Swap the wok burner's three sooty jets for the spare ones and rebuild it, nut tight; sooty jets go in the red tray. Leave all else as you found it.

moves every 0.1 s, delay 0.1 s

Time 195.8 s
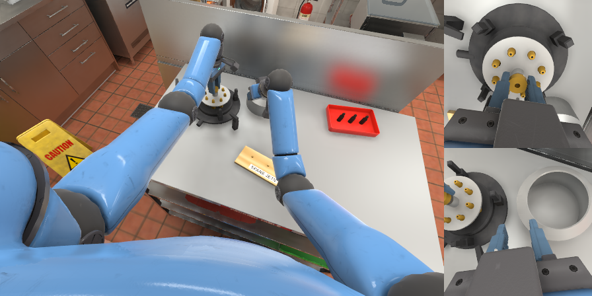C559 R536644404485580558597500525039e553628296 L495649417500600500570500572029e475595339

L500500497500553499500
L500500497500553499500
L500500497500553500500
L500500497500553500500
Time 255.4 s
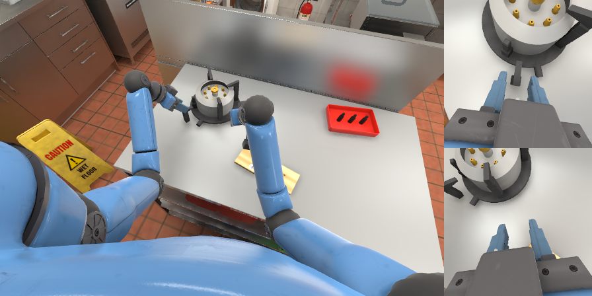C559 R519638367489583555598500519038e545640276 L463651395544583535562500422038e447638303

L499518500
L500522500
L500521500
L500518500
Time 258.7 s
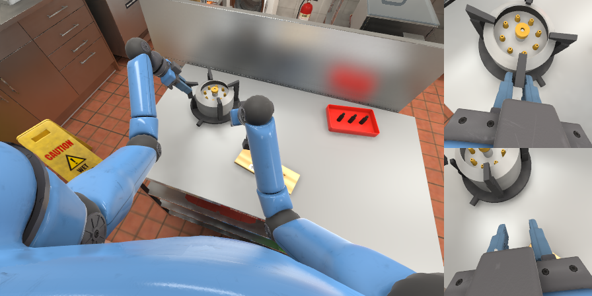C559 R519638367489583555598500519038e545640276 L470639409555582516527500404020e446619326

L501502502
L500500500500500500500
hold
hold
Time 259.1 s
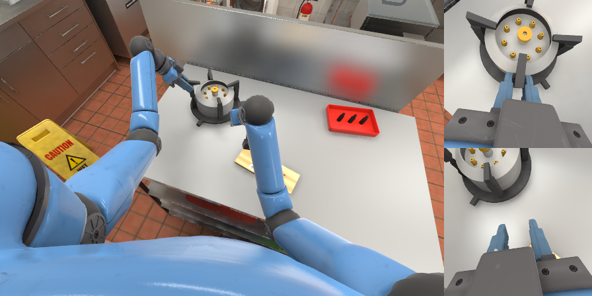C559 R519638367489583555598500519038e545640276 L471640411555582515525500403020e446618327

L500504499
L500510499
L500512499
L500512499
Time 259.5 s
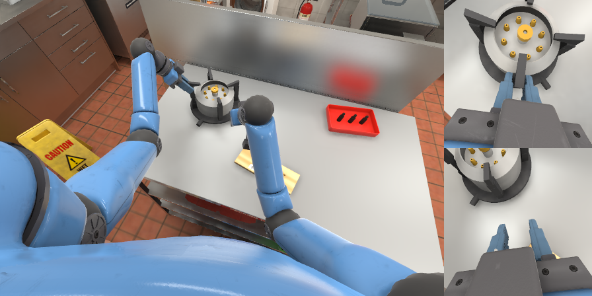C559 R519638367489583555598500519038e545640276 L471643411555582514525500403020e446619326

L500512500
L500512500
L500511499
L500509499
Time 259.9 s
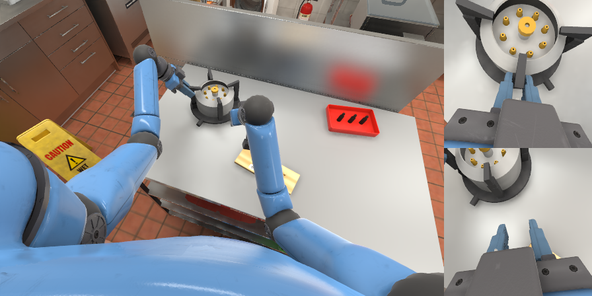C559 R519638367489583555598500519038e545640276 L471649411555582515525500403020e447621325

hold
L500500500
hold
hold
L500501500499500500518
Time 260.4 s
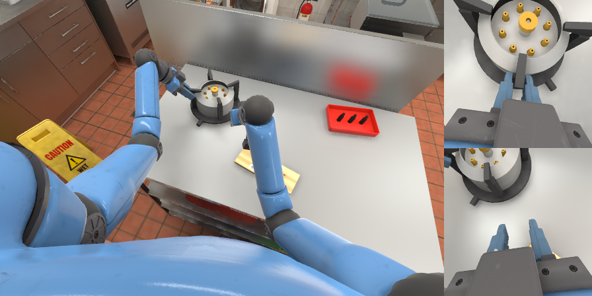C559 R519638367489583555598500519038e545640276 L471651411555582515525500403020e447621325

hold
hold
hold
L500498500
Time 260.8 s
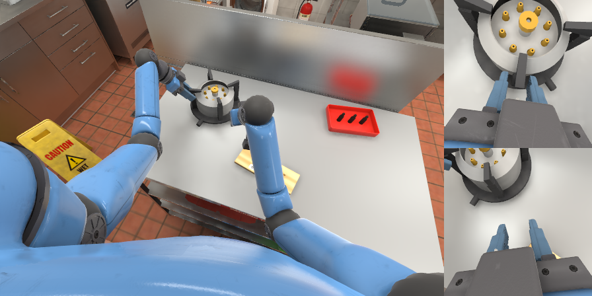C559 R519638367489583555598500519038e545640276 L471651411555582514525500403038e447621325

L500489499
L500480499
L498476500501496500500
L495477500500492500500
